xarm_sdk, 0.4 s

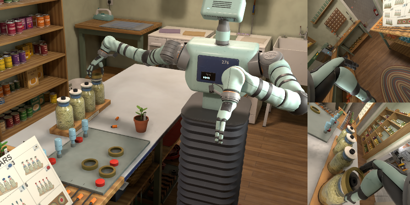R -157 -761 206, 0 -1 -100, 82 -57 0, 67, tips 13 1 105, 17 81 106, 3 80 105. L 554 109 323, 0 0 -100, -100 0 0, 81, tips 13 10 103, 18 -89 104, 3 -90 105. Base. Camera 1678 261 901, -87 -31 -39, -34 94 2
right.set_servo_cartesian([-156.7, -761.0, 205.5, -180.0, 0.4, 55.3])
right.set_gripper_position(706)
right.move_thumb(13.3, 0.8, 104.7)
right.move_index(17.3, 80.8, 106.2)
right.move_middle(3.2, 79.9, 105.2)
left.set_servo_cartesian([553.8, 109.0, 322.8, -180.0, 0.1, -90.0])
left.set_gripper_position(850)
left.move_thumb(12.7, 10.3, 103.3)
left.move_index(17.8, -89.0, 104.3)
left.move_middle(3.5, -89.5, 105.3)
base.move(0.0, 0.0, 0.0)

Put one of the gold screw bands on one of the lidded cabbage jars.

right.set_servo_cartesian([-156.4, -760.9, 199.9, -179.6, 3.5, 55.3])
right.set_gripper_position(551)
right.move_thumb(13.1, 16.7, 104.7)
right.move_index(17.6, 72.9, 107.7)
right.move_middle(3.5, 73.0, 105.2)
left.set_servo_cartesian([553.8, 108.8, 322.8, -180.1, 0.1, -90.0])
base.move(0.1, 0.0, 0.0)
